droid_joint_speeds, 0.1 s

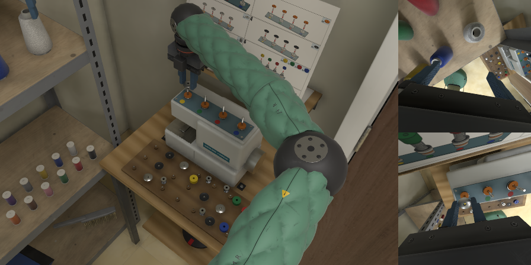R joints 104 43 -108 70 102 -85 67, 962 -408 979, 0 0 -100, -66 -75 0, 29. L joints 120 14 -104 65 -62 97 -131, 901 -9 1260, 0 0 -100, 0 -100 0, 110. Torso joints 584. Camera 178 -373 1715, 63 -6 -78, -7 -100 2

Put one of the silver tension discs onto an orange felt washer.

[0.02, 0.00, -0.06, 0.01, 0.03, 0.04, 0.00, 0.80, 0.00, 0.00, 0.00, 0.00, 0.00, 0.00, 0.00, 0.00, -0.001]
